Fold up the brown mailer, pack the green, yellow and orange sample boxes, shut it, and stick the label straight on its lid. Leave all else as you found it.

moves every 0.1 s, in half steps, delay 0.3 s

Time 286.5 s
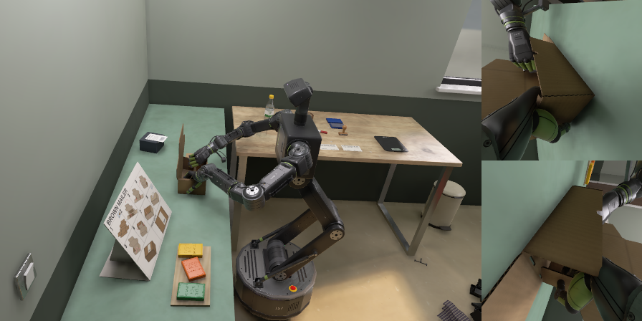C530 R449771701415551511487501401000t517534608i520548606m506548567r490543556l478542551e532748783 L457777648446583491508494401008t515470624i521447625m505446624r488447622l472448609e534728574

Lt501499501i500494501m499497501l501494500
Li500499500
Lt501494500i500502500m500501500r500505500l500504500
L502504502t500490498i500505499m500503499
L502510504496498500500t500488497i500506498m500505498
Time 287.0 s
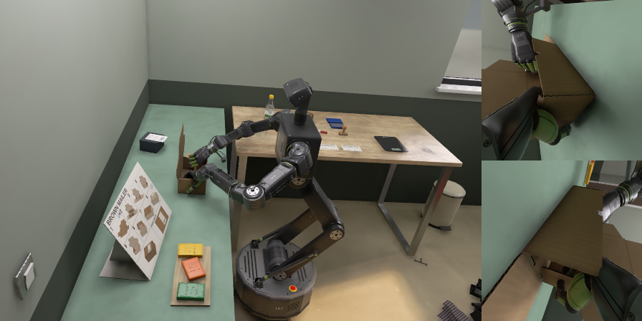C530 R449771701415551511487501401000t517534608i520548606m506548567r490543556l478542551e533748783 L457776648444583491509495401022t515473624i521434625m504437625r488437621l473436609e534728574

L502514504t501491497i500504499m500503499r500501500
L502516506494498500500t501494499i500501500m500501500r500501500
L502522508494496500500t501496499
L502524508494496500500i500499500m500499500
L502526508t500498499i500498500
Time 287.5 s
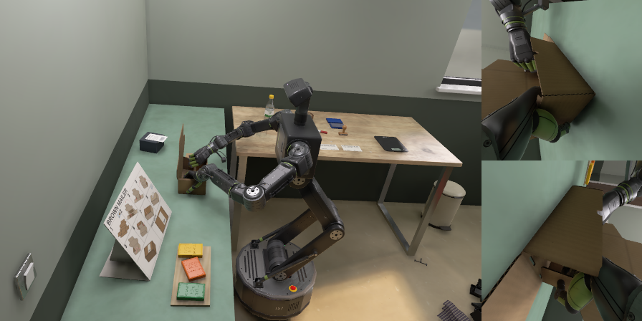C530 R449771701415551511487501401000t517534608i520548606m506548567r490543556l478542551e532748783 L457776648444582489510494401012t515468624i521440624m504441624r488442622l472440609e534728574

Lt500499500m500499500
Lt501500500i500498501
Lt501497499i499500500
Lt501495499
hold
